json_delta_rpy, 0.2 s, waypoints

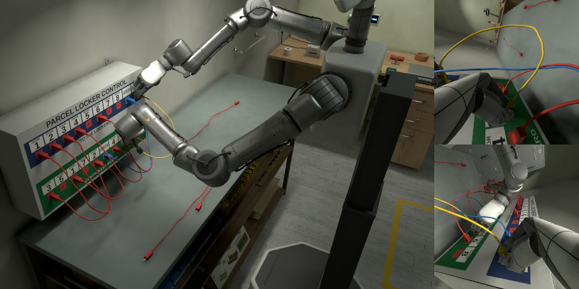R 780 213 344, 64 3 -77, -1 100 3, 1, tips 17 39 133, 18 63 135, 7 49 68, -11 46 60. L 780 319 176, 64 -3 -77, 2 100 -3, 0, tips 17 -39 134, 18 -63 136, 7 -49 68, -11 -47 60. Base. Camera -99 1295 1028, 36 -75 -56, -89 -46 3

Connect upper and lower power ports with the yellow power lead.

{"right": {"position": {"x": 12.3, "y": -3.0, "z": -4.4}, "rotation": {"roll": -0.1, "pitch": -0.1, "yaw": -0.2}, "grip": 0.00, "thumb": {"thumb_x": 3.8, "thumb_y": 37.8, "thumb_z": -19.6}, "index": {"index_x": 6.8, "index_y": -38.0, "index_z": -21.9}, "middle": {"middle_x": 0.3, "middle_y": 0.0, "middle_z": 0.4}, "ring": {"ring_x": 0.0, "ring_y": 0.0, "ring_z": 0.5}}, "left": {"position": {"x": 13.6, "y": 2.6, "z": -4.2}, "rotation": {"roll": 0.1, "pitch": -0.2, "yaw": 0.2}, "thumb": {"thumb_x": 5.0, "thumb_y": -39.1, "thumb_z": -20.7}, "index": {"index_x": 8.1, "index_y": 41.5, "index_z": -24.2}, "middle": {"middle_x": -0.2, "middle_y": 0.1, "middle_z": 0.3}, "ring": {"ring_x": 0.0, "ring_y": -0.1, "ring_z": -0.2}}}
